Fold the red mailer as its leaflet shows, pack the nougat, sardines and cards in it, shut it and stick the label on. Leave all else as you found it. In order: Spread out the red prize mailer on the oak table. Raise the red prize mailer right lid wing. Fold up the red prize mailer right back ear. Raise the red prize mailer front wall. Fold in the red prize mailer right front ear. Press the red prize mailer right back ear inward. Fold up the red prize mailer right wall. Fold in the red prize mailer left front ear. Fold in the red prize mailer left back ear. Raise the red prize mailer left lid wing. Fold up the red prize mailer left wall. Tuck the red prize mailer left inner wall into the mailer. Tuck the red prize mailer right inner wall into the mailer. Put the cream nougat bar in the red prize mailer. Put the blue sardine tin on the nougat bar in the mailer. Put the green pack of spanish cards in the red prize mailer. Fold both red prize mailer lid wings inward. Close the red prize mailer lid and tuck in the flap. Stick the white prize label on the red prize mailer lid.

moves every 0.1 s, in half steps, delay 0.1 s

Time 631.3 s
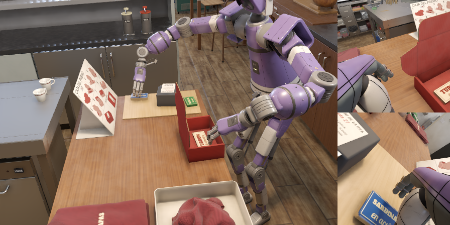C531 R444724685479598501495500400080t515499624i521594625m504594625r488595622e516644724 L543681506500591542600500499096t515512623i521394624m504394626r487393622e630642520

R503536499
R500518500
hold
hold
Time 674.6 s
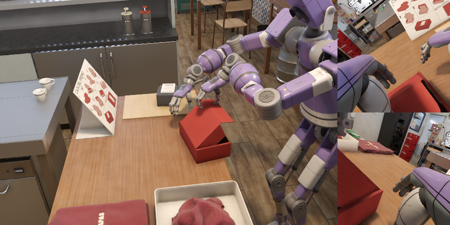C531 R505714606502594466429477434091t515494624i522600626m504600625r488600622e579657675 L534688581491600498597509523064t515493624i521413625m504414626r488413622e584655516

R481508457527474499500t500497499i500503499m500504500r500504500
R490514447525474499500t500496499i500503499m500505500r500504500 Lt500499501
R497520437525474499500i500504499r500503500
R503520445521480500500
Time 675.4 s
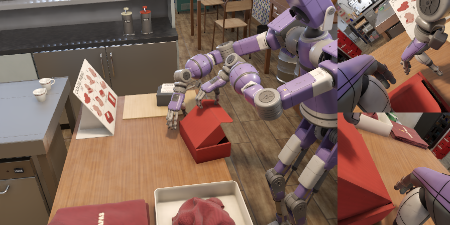C531 R501718592508599493449498414096t515488623i521606624m504606625r487607622e567657658 L534688581491600498597509523064t515492625i521413625m504414626r488413622e584655516

R501500498 Lt500500499
R510504494500498500500
R528510489500496500500
R537512487500496500500 L498506499500498500500
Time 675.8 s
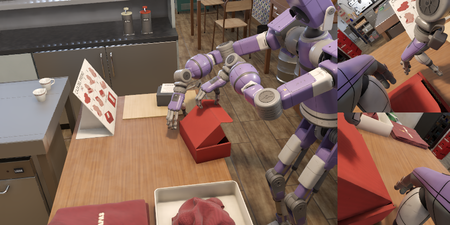C531 R503718591508599494450499413096t515488623i521606624m504606625r487607622e568657659 L534688581491600498597509523064t515493624i521413625m504414626r488413622e584655516

R528508489500496500500 L496518499500496500500
R514504495 L492530498500496500500
L488538497499496502500t500499500
L487540496
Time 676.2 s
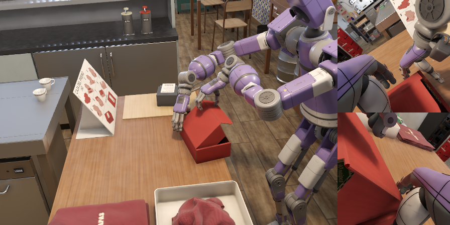C531 R508720589508599494452499412096t515488623i521606624m504606625r487607622e569658661 L533692581492600498596509525066t514494624i521413625m504414626r488413622e585658516

L487542494
L487542494t501496501
L489540495499498504500t501494501
Ri501499501 L493538496497498510500
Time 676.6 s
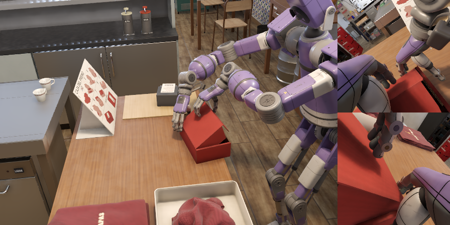C531 R508720589508599494452499412096t515488623i521607624m504606625r487607622e569658661 L531700580491600498596509526070t514498624i521413625m504414626r488413622e586661517

L500536500495500519500t501490501
Ri501497501 L506534502493500527500t501489501e509516498
R502502501 L512532501492500531500t501489501
R502502501 L519522505t502489501
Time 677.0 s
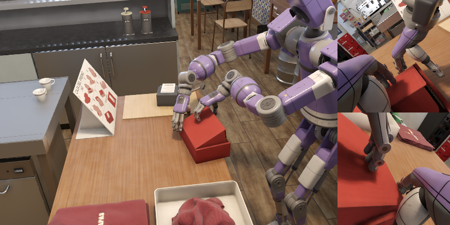C531 R508720589508599494452498412096t515488623i520606624m504606625r487607622e569658660 L532707580478597494594523526068t514496624i521413625m504414626r488413622e588665517

L529510508501500498500t502490500
R496492513i502498501 L530502510506500479500t501496500m500501500r500501500
R482470535 L525508507509500467500t501496500i499506500m501507499r500506500
R473452553i501502500 L517520505510500465500t500497500m500508499
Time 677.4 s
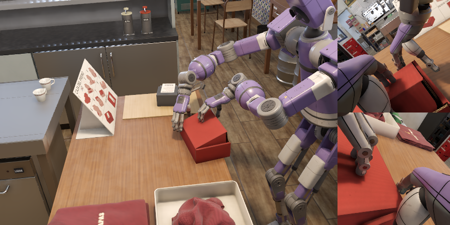C531 R507719591509599494452499412096t515488623i522603625m504606625r487607622e569657662 L537708582482598495595519526065t515490625i521411625m504408626r488414622e589667517

R479448563i499502499 L510526503509500467500t500496500m500508500r500505500
R490454566i499502499 L506526502507500475500t500494500i500506500m500507500r500503500
R495454569 L504522501505500481500t500493499i500506500m500507500e499500502
R497454570 L507504496502500492500t500505499i501497500m500501500r500494500e498494493
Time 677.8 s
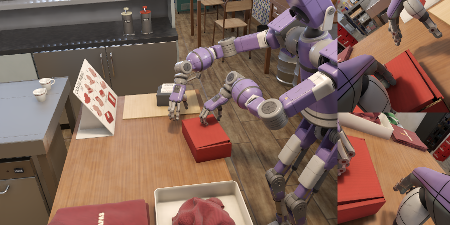C531 R504708604508599494452499412096t515488623i521602625m504606625r487607622e571651669 L539713582501600500596499527054t515486625i521418625m504415625r488420622e590668517

R497456565 L515470481498500508500t500509500i501494500m500496500r500493500
R498464553 L521448462496500515500i500494500m500496500
R500480529 L521446448496500513500i500498500
L518456441
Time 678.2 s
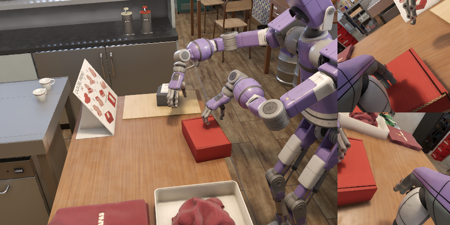C531 R503700616508599494452498412096t515488623i521602625m504606625r487607622e574648674 L543706577496600499596504527064t515493625i521413625m504414625r488414622e590665510

R500502500500500500500 L516460436499500504500
L512468449e509482451
L508482471
L502496494498500499500
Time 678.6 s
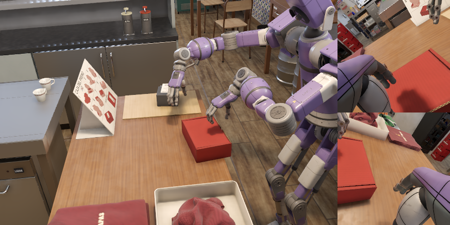C531 R503700616508599493452498412096t515488623i521602625m504606625r487607622e574648674 L546699566493600499596507526065t515493625i521413625m504414625r488413622e592662500

L499500502
hold
hold
Ri501504499r500494501
Ri502504499m501500500r500466498
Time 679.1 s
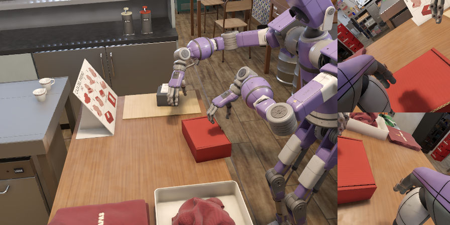C531 R503700616508599494452498412096t515488623i521602625m504606625r487606622e574648674 L546698565493600498596507526065t515493625i521413625m504414625r488413622e592662500

Rm502500500r502438473
Ri502502499r502446452
Rr503472450
Rr501494474
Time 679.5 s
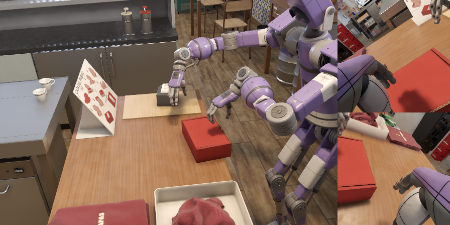C531 R503700616508599494452498412096t515488623i523605624m506606625r490542586e574648674 L546698565493600498596507526065t515493625i521413625m504414625r488413622e592662500

hold
Rr500500496
R505500505495500503500i500496501 L505498481502502501500t500502500i500498500m500497500r500497500
R517496519485500508500t500507502i500493502m501497500r500500496 L518496441504508501500
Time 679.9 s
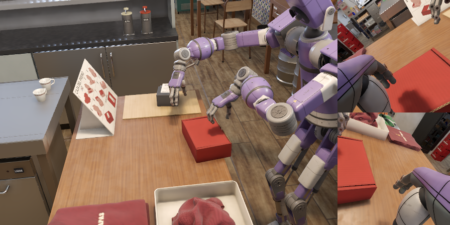C531 R503700616508599493452498412096t515488623i524606624m506606625r490540568e575648675 L546698565493600498596507526065t515493625i521413625m504414625r488413622e593662499

R529494531477502515500t500501500i500494501m501499500r500500499 L527494408506512502500t500504500i500496500m500495500r500495500
R534494534474502518500t500504501m500495500 L533492395505514504500e580476383
R534494536474502518500t500505500i500495500m500495500 L534494393505516504500t500505500i500495500m500496500r500495500e592466384
R532494536475502516500t500507501 L531494396506516502500m500497500e601462395
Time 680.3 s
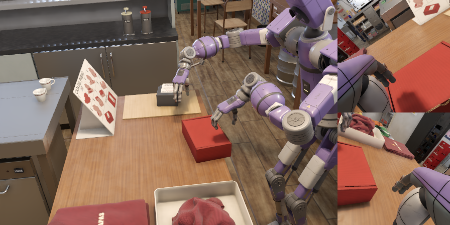C531 R509699622497597478453479414094t515492624i524599625m506602625r490540566e587647685 L551697547491600503598508518073t515497625i521409625m504409625r488408622e609658476

R532498536473502515500i500495500m500493500 L530496398506514502500t500505500i500495500m500496500r500496500e610460408
R532496536472502517500t500504500i500495500m500495500 L531492396506514502500r500497500
R532496534474502518500t500508500i500495500m500492500 L531492396506514502500t500504500i500496500m500495500r500495500
R532496534475502516500t500505500i500495500m500495500 L529492394506516502500t500503500
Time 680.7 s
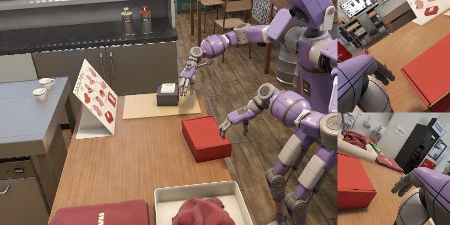C531 R515697629485590460455458421079t515499625i524592625m506595625r490540566e598643692 L558696526490599508599509507084t515503625i521403626m504404625r487403622e633649459

R530498533475502516500t500506500i500495500m500492500 L529494394505516504500t500504500i500496500m500495500r500495500
R530498533474502518500i500495500m500495500 L529496394506514502500t500503500
R530498533474502518500t500508500i500495500m500492500 L530496398506514502500t500504499i500496499m500495500r500496500
R530498535473502515500t500509500i500495500m500495500 L528494398508514502500
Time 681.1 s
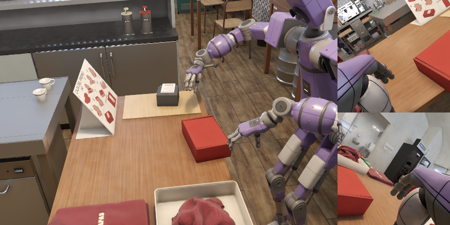C531 R521696635474579445460439431065t515506625i524586625m506587625r490540566e604640696 L564695504490599513599510496094t515508624i521399625m504399625r487398622e656636453

R530498533473502515500t500510500i500495500m500491500 L528494398508514502500t500504499i500496499m500495500r500496500
R530498533474502518500t500503500i500495500m500495500 L527494393505516504500m500497500
R530498533474502518500t500505500i500491500m500495500 L521494417503512503500
R531498531474502518500t500503500i500495500m500495500 L510496457501506502500
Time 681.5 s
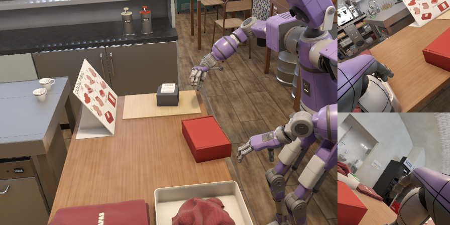C531 R527695642464564432468423445049t515515625i524579625m506579625r490540566e607640697 L570693482489598518598513487096t515512623i521394624m504394625r487393622e669629453

R530498533474502518500t500508500i500495500m500494500
R530500533475502516500t500504500i500495500m500495500e513528497
R526500528480500513500t500505500i500495500m500495500e507526496
R513500512490500508500t500505500i500495500m500495500
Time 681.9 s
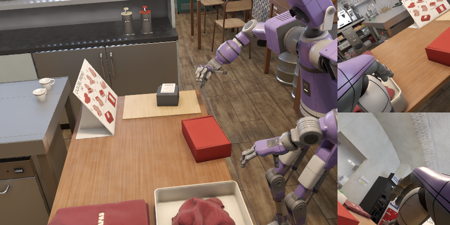C531 R533694649456546423477411461035t515521625i524572625m506572625r490540566e609645696 L571693479489598519598514485096t515512623i521394624m504394625r487393622e669628453

Rt500510498i500496499m500495499r500500499
Rt500502500i500498500m500498500r501500500
hold
hold
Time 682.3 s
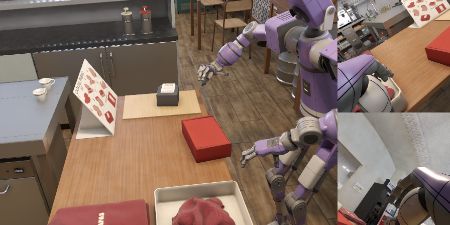C531 R534694649455542421479409463027t515526625i524568625m506568625r491540566e609646696 L571693479489598519598514485096t515512623i521394624m504394625r487393622e669628453

Rt500499500r499500500
Rr499500500 L501498502
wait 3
B500499500
B501496500
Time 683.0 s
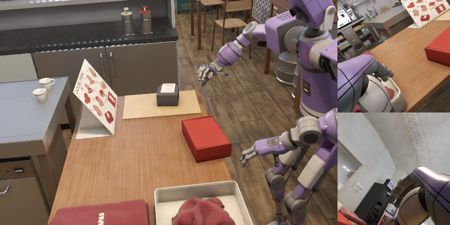C531 R534694649455543421479409463027t515526624i524568625m506568625r490540566e609646696 L571693480489598519598514485096t515512623i521394624m504394625r487393622e670628453

B503491501
B504486501
R497502503 B505482502
B506478502
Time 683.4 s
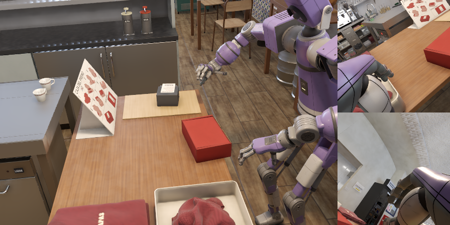C531 R531694654455543421479410463027t515526624i524568625m506568625r490540566e606646701 L568693484489598519598514485096t515512623i521394624m504394625r487393622e667628458

B508474502
B509470502
B509467503
B510465503
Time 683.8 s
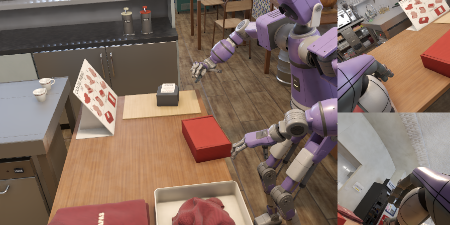C531 R524694664456543421479410463027t515526624i524568625m506568625r490540566e599646711 L563693494489598519598514486096t515512623i521394624m504394625r487393622e662628469

B511463503
B511462503
B511462503
B511461503
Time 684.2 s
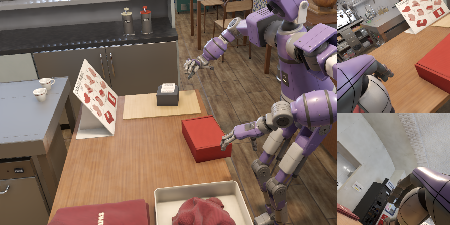C531 R514694677456543421480410463027t515526624i524568625m506568625r490540566e589646725 L555693507489598519598514487096t515512623i521394624m504394625r487393622e654628483

B511461503
B511464503
B510465503
B509467503
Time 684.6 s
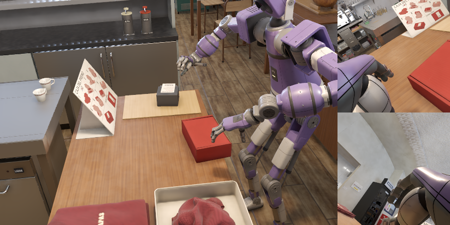C531 R505694689457543420480410462027t515526624i524568625m506568625r490540566e579646738 L547693521489598519598514488096t515512623i521394624m504394625r487393622e646628497

B509470503
B508474502
B506478502
B505482501
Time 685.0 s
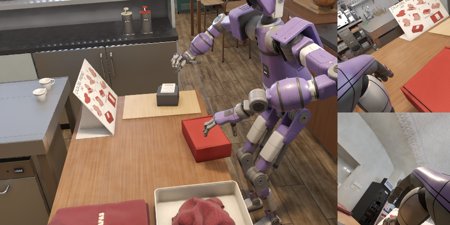C531 R498694699458543420480410462027t515526624i524568625m506568625r490540566e572646748 L541693530489598518598514488096t515512623i521394624m504394625r487393622e641628507

L503500499 B504486501
B503491501
hold
hold
